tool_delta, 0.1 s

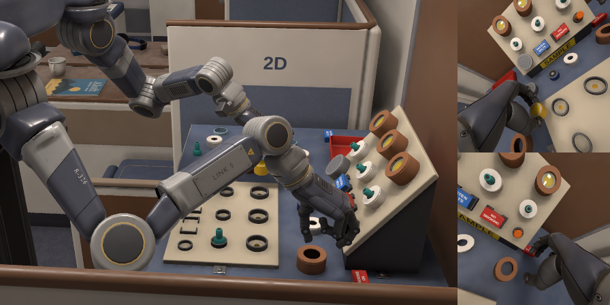R 178 605 840, -1 100 0, 99 1 -14, 42, tips 15 18 124, 24 75 125, 6 75 125, -10 40 66, -21 39 60. L 80 622 1168, 0 100 1, -100 0 7, 28, tips 15 -26 124, 24 -68 126, 6 -68 125, -9 -41 57, -21 -41 52. Base. Camera 699, 0 46 89, 100 0 0

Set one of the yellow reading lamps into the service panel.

R490549508499500500499t500500500i500500500m500500500r500500500l500500500 L536501505500500500485t501484496i499508498m500505498r499500500l500500500 B500500500
